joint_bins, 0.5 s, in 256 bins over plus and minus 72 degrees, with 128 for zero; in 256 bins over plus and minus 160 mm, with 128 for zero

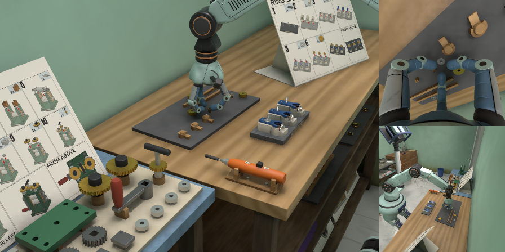R joints -10 43 73 -2 54 -9, 583 105 28, 1 0 -100, 94 34 1, 23, tips 0 -19 132, 17 10 132, -17 10 133. Torso joints 225. Base. Camera -14 1125 584, 48 -75 -46, -85 -53 -2

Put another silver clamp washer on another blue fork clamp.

128 131 128 128 125 123 25 128 131 128 125 126 128 131 126 128 128 128 128 128
